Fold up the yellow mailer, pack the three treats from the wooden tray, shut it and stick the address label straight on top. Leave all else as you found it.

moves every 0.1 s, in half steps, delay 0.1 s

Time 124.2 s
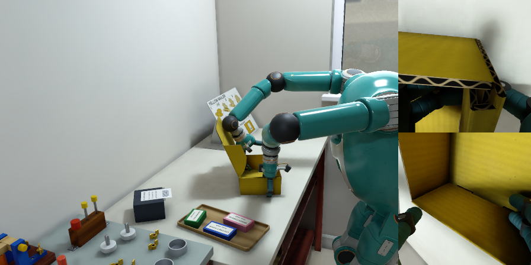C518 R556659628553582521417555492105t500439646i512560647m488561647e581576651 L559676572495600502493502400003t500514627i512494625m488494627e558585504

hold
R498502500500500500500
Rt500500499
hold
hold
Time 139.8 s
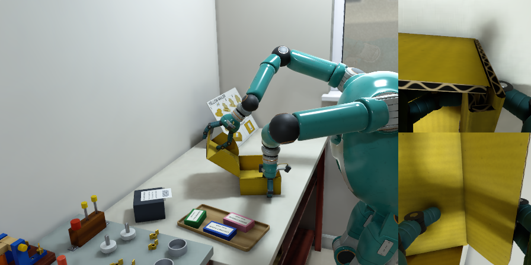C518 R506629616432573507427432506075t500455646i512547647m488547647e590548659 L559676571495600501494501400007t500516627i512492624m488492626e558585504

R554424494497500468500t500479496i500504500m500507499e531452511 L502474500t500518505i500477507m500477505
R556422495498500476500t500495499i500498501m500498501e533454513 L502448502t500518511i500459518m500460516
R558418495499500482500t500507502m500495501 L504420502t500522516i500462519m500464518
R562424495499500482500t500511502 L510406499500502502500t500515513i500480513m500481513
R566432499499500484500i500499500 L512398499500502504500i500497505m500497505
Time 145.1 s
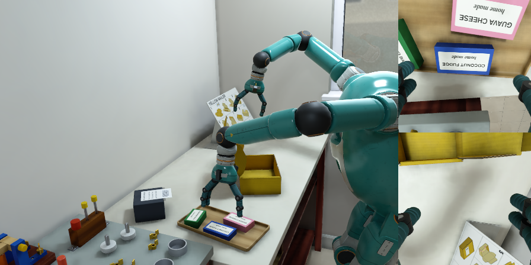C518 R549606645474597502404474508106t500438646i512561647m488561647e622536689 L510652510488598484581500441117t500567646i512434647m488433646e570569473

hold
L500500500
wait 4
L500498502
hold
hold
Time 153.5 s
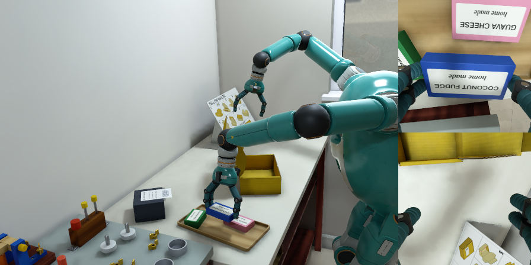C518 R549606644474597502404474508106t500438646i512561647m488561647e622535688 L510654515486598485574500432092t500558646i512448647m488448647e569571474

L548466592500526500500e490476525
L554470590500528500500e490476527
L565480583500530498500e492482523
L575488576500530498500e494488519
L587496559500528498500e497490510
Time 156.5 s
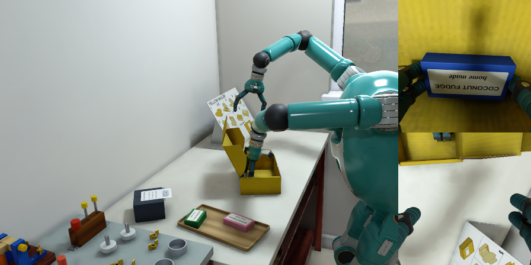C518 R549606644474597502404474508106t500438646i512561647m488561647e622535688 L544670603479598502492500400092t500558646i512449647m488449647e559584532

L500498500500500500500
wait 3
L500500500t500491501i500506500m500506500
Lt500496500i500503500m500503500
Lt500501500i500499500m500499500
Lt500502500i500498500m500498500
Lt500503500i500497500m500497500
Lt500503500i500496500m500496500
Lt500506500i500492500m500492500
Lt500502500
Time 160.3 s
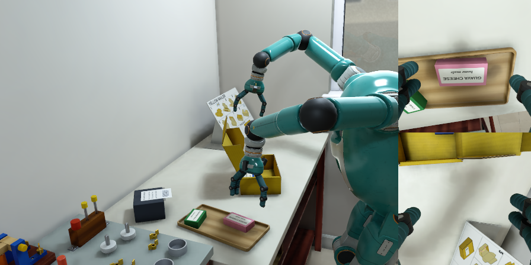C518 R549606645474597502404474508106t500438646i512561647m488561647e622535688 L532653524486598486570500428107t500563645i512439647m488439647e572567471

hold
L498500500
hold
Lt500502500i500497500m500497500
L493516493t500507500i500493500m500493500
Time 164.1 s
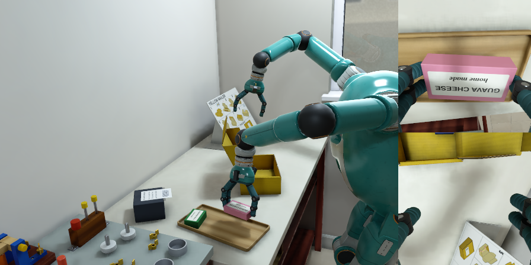C518 R549606645474597502404474508106t500438646i512561647m488561647e622535688 L524657518486598484574500433091t500558646i512450647m488450647e571570471

L523492516500506500500
L547482532500516500500
L566474549500522500500
L575472556500526498500e500478506
L578472564500528498500e493478517
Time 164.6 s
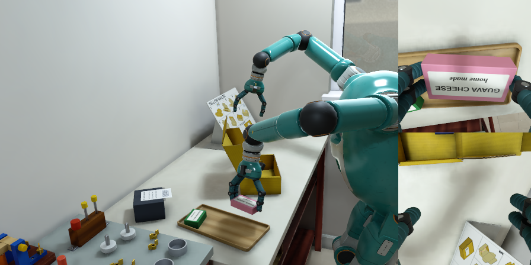C518 R549606644474597502404474508106t500438646i512561647m488561647e622535688 L533654524484598486567500426091t500558646i512450647m488450647e572568470

L576474568500530500500e488482525
L568478575500530500500
L559476581500532498500
L548484590500534498500
L532490596500534500500
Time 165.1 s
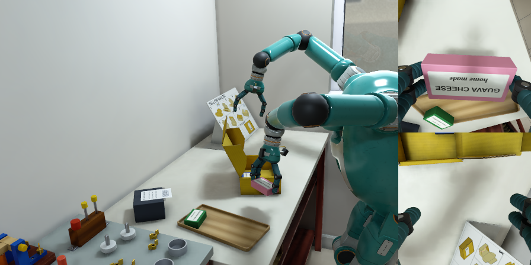C518 R549606644474597502404474508106t500438646i512561647m488561647e622535688 L552647543481598491544500410091t500558646i512450647m488450647e568564478

L520494601500536500500e467500585
L510496601500538500500e473500589
L507498604500538500500e477504588
L505498604500536500500e483506588
L504500602500532500500e487508587
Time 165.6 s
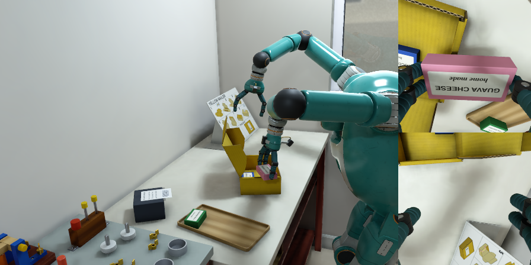C518 R549606645474597502404474508106t500438646i512561647m488561647e622535688 L557646570479598497511500401091t500558646i512450647m488450647e560565501

L504500602502528500500e495508587
L506514596502516500500
L505528588500506502500
L505552564500502500500
L503560540
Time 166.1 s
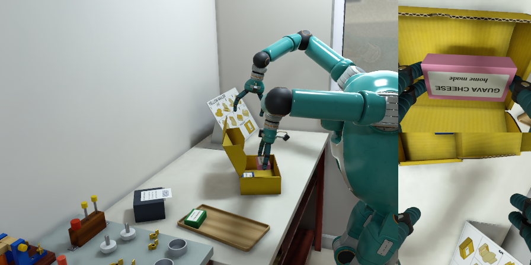C518 R549606645474597502404474508106t500438646i512561647m488561647e622535688 L558650596479598501492499400091t500558646i512450647m488450647e559570525

L501554518
L500544506
L500538498
L500538498
L500536500e500516506
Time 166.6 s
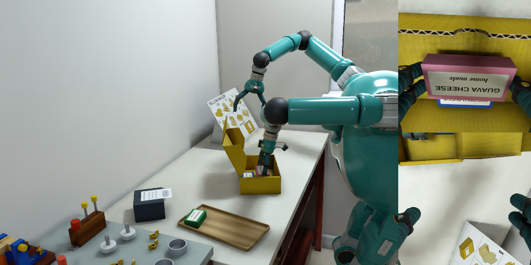C518 R549606645474597502404474508106t500438646i512561647m488561647e622535688 L559663602480598502491500400091t500558646i512450647m488450647e559579531

L500532500
L500520500
hold
hold
hold
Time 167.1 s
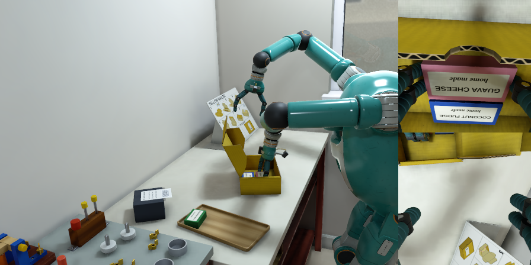C518 R549606644474597502404474508106t500438646i512561647m488561647e622535688 L559670602480598502491500400091t500558646i512450647m488450647e559583533

L500498500500500500500
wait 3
L500502500t500490501i500507500m500506500
Lt500496501i500503500m500503500
L500500500t500501500i500499500m500499500
Lt500502500i500498500m500498500
Lt500503500i500497500m500497500
Lt500504500i500496500m500496500
Lt500505500i500492500m500491500
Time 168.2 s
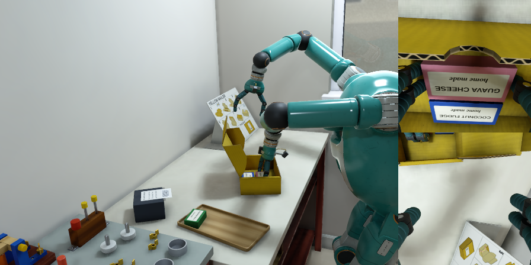C518 R549606645474597502404474508106t500438646i512561647m488561647e622535688 L559670602480598502491500400096t500561646i512448647m488448647e559583532

Lt500501500
Lt500499500i500495500
hold
hold
L500484500t500499500
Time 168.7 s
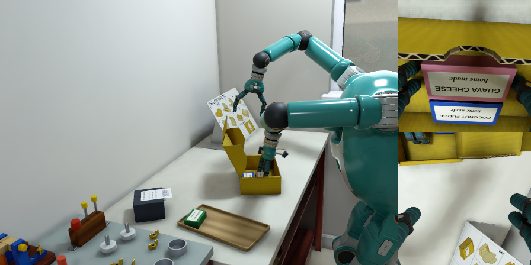C518 R549606645474597502404474508106t500438646i512561647m488561647e622535688 L559670602480598502491500400106t500563646i512440647m488439647e559583532

L500462500
L500438496
L501424492
L498420470
L495426444e497444440
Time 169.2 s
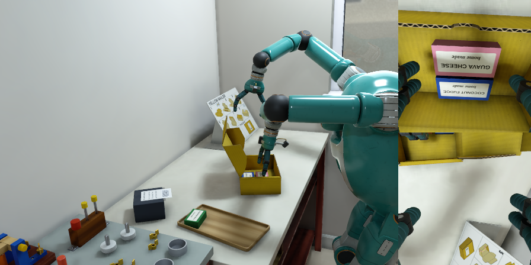C518 R549606645474597502404474508106t500438646i512561647m488561647e622535688 L559656600479598502491501400105t500562646i512440647m488439647e559576530

L493446418e499452418
L492468402
L493488392500492498500
L493498388500480496500
L495502390501468494500
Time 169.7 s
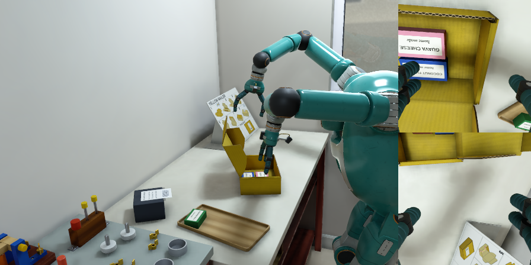C518 R549606645474597502404474508106t500438646i512561647m488561647e622535688 L557646576480598502495501400105t500562646i512440647m488439647e559566507

L495500392503456492500e528490399
L482500399505450492500e533490409
L462500407503450492500
L434500425503454494500
L409498445503460494500
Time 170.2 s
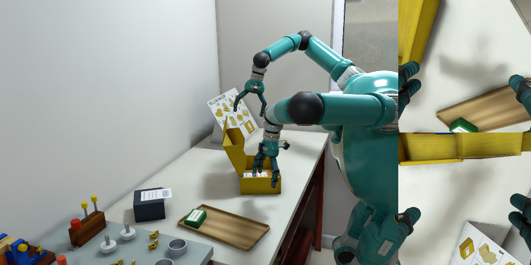C518 R549606644474597502404474508106t500438646i512561647m488561647e622535688 L551646549486599498536503407105t500562646i512440647m488439647e566564481

L396500460503464494500
L393500465502466496500
L395502465502466496500e489510517
L395502465504464496500e486512523
L395508467504462496500e483520532
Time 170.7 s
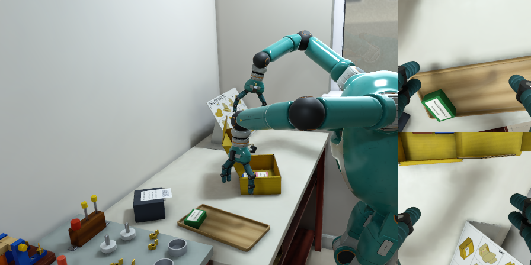C518 R549606645474597502404474508106t500438646i512561647m488561647e622535688 L523646538493600497565503424105t500562646i512440647m488439647e567567479

L395516467504460496500e478530544
L397520470504462498500e474534554
L404524474502464498500
L416526479502468498500
L429518486502474498500
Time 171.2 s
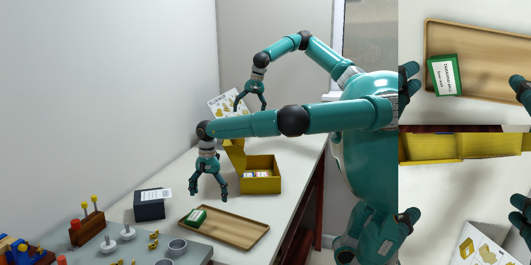C518 R549606645474597502404474508106t500438646i512561647m488561647e622535688 L497651531499600499587500451105t500562646i512440647m488439647e561575492

L449514490500480498500
L476508496
hold
hold
L498500498500500502500
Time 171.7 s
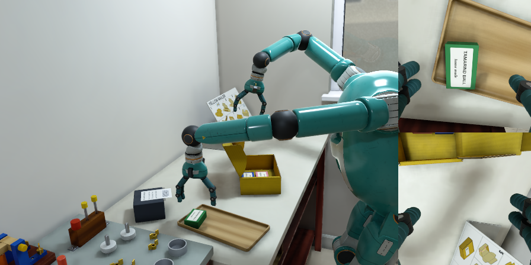C518 R549606645474597502404474508106t500438646i512561647m488561647e622535688 L489654530501600500592499461105t500562646i512440647m488439647e558583506

hold
L500500500
hold
hold
L497510492t500492500i500507500m500507500
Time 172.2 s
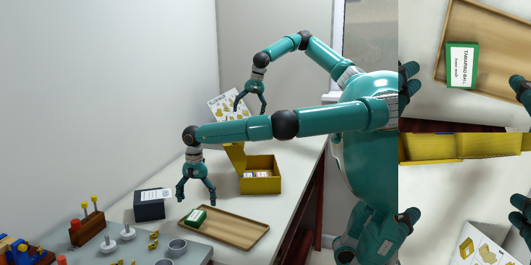C518 R549606645474597502404474508106t500438646i512561647m488561647e622535688 L488654529500600500592500461105t500562646i512440647m488439647e558582505

L497520486t500488500i500511500m500512500
L497530484t500489500i500511500m500512500
L495532484t500493500i500510500m500511500
L497530490t500496500i500504500m500505500
L498526494t500496500i500504500m500504500
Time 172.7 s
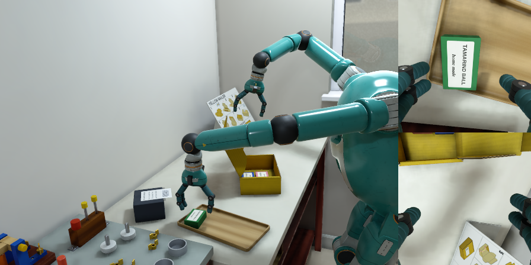C518 R549606645474597502404474508106t500438646i512561647m488561647e622535688 L487660526500600500592500461080t500550646i512452647m488453647e558586506

L498522498t500503500i500503500m500503500
L500520500500500502500t500493500i500511499m500510499
L500516500t500497500i500501500m500501500
L502514498t500490500i500506500m500505500
L504510500t500500499i500496500m500496500
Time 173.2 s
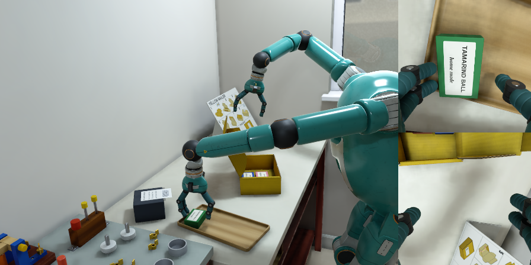C518 R549606645474597502404474508106t500438646i512561647m488561647e622535688 L487666526499600500592501461069t500545646i512459647m488459646e558590507

L508504497t500501500
L510500495i500496500m500496500
L510500495t500502500i500497500
L508500495
L508500497
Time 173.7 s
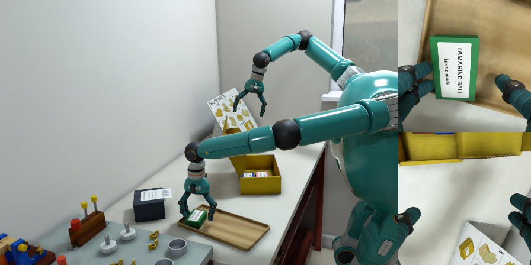C518 R549606645474597502404474508106t500438646i512561647m488561647e622535688 L489666525499600500592501461073t500545646i512454647m488455646e559589503

L510500497500500498500
L510502497i500501500
hold
hold
Li500502500
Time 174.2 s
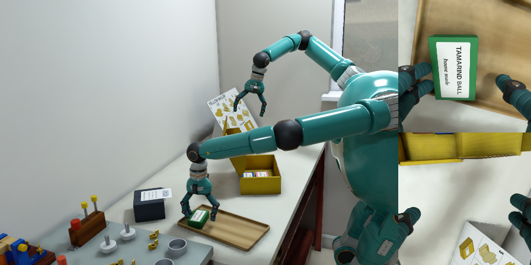C518 R549606645474597502404474508106t500438646i512561647m488561647e622535688 L491667524500600500592500461074t500546645i512454646m488455646e559589500

Lm500501500
hold
L498504500i500502500
L496508500
L494510502i500502500
L496508502
L498508502i500500501
L500508500i500499500
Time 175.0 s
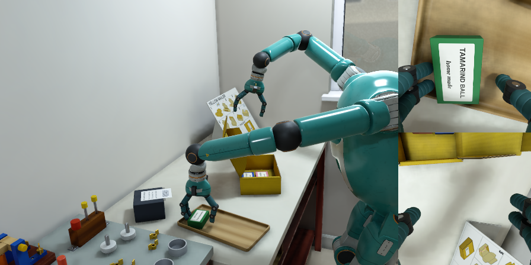C518 R549606645474597502404474508106t500438646i512561647m488561647e622535688 L490668525500600500592500461073t500546645i512456646m488456646e559590502

L500510500
hold
hold
hold
Lt500496500i500504500m500504500
Lt500488500i500512500m500512500
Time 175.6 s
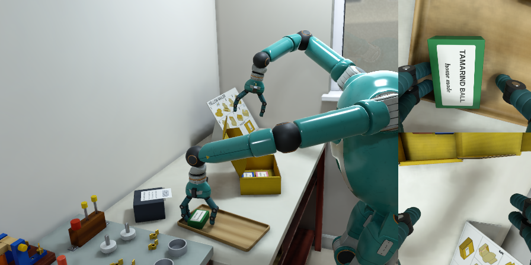C518 R549606645474597502404474508106t500438646i512561647m488561647e622535688 L490670525500600500592500461073t500546645i512455647m488456646e559591503

Lt500488500i500512500m500512500
Lt500488500i500499500m500512500
Lt500496500i500501500m500503500
Li500502500
Lt500496499i500507499m500503499
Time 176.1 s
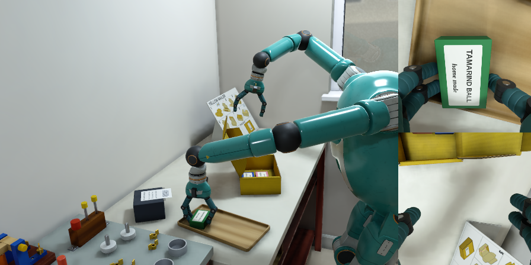C518 R549606645474597502404474508106t500438646i512561647m488561647e622535688 L490670524500600500592500461052t500533646i512462647m488467647e559591503

Lt500493498i500508499m500506499
hold
Lt500490498i500509499m500509499
L500496500
L500484500
L500468500e497474492
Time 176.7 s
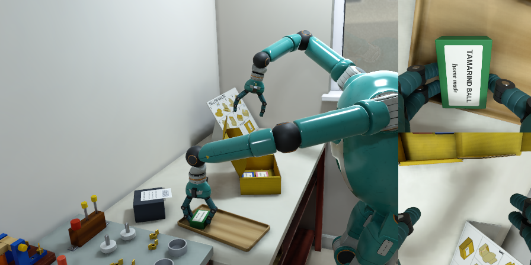C518 R549606645474597502404474508106t500438646i512561647m488561647e622535688 L490670524500600500592500461047t500532645i512467646m488468646e559591503

L500458500e497468490
L500456500e499472490
L502462500e499478490
L500464500e499478492
L500478500
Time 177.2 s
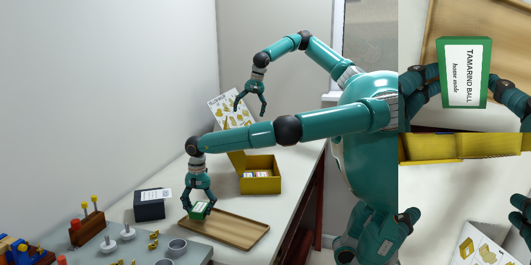C518 R549606645474597502404474508106t500438646i512561647m488561647e622535688 L490660524500600500592500461047t500532645i512467646m488468647e559585500

hold
hold
hold
L527486512500510500500
L556474523500522500500
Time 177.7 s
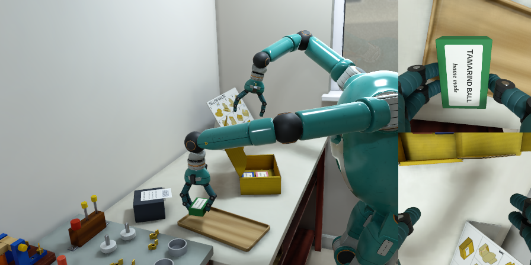C518 R549606645474597502404474508106t500438646i512561647m488561647e622535688 L491658525500600500592500461047t500532645i512467646m488468647e559583499

L579464532500530500500
L592464539500536498500
L598466544502538498500e522458452
L600472546502540498500
L602482546500540498500
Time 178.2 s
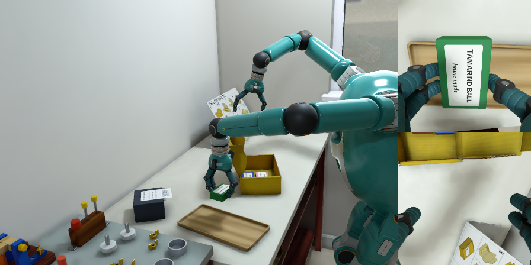C518 R549606645474597502404474508106t500438646i512561647m488561647e622535688 L513648534499600500576501435047t500532645i512467646m488468647e564572483

L602492546500538498500
L604498542500536498500
L606500539500534498500e507484489
L606500539500534498500
L600500546500536498500
